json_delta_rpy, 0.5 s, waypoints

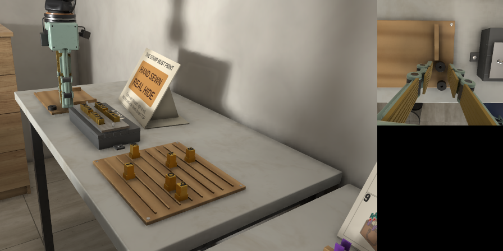R 739 569 31, -1 0 -100, -13 -99 0, 38. Camera 450 -512 369, 55 75 -36, 82 -57 6

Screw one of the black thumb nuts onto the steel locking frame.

{"arm": {"position": {"x": 0.2, "y": -0.5, "z": -2.3}, "rotation": {"roll": 0.1, "pitch": -0.2, "yaw": 0.0}, "grip": 0.00}}
